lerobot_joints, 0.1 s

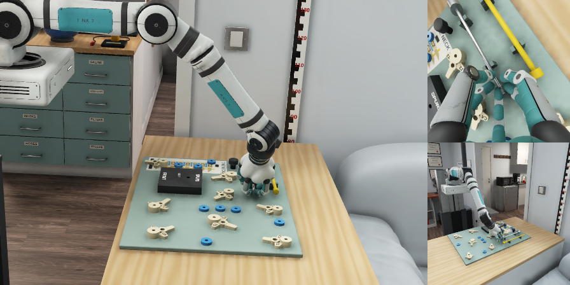R joints -1 81 59 45 49 58, 707 141 37, 0 53 -85, -1 -85 -53, 22, tips 0 -23 146, 16 -5 147, 10 14 147, -10 14 147, -16 -5 147. Torso joints 872. Base. Camera 529 -1547 802, 3 94 -35, 100 -1 6
{"j1.pos": -0.6, "j2.pos": 80.8, "j3.pos": 59.4, "j4.pos": 44.9, "j5.pos": 48.9, "j6.pos": 58.0, "grip.pos": 14, "thumb_x.pos": 0.0, "thumb_y.pos": -22.7, "thumb_z.pos": 146.5, "index_x.pos": 15.6, "index_y.pos": -5.0, "index_z.pos": 147.0, "middle_x.pos": 10.1, "middle_y.pos": 14.1, "middle_z.pos": 146.8, "ring_x.pos": -9.6, "ring_y.pos": 13.7, "ring_z.pos": 146.7, "little_x.pos": -15.7, "little_y.pos": -5.1, "little_z.pos": 147.0, "t1.pos": 872.4, "forward.pos": 0.0, "left.pos": 0.0, "turn_left.pos": 0.0}

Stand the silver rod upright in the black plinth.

{"j1.pos": -0.7, "j2.pos": 80.7, "j3.pos": 59.4, "j4.pos": 44.9, "j5.pos": 48.8, "j6.pos": 58.0, "grip.pos": 12, "thumb_x.pos": 0.0, "thumb_y.pos": -22.6, "thumb_z.pos": 146.5, "index_x.pos": 14.2, "index_y.pos": -4.5, "index_z.pos": 146.9, "middle_x.pos": 9.1, "middle_y.pos": 13.2, "middle_z.pos": 146.8, "ring_x.pos": -8.4, "ring_y.pos": 11.7, "ring_z.pos": 146.6, "little_x.pos": -13.5, "little_y.pos": -4.4, "little_z.pos": 146.9, "t1.pos": 872.4, "forward.pos": 0.0, "left.pos": 0.0, "turn_left.pos": 0.0}
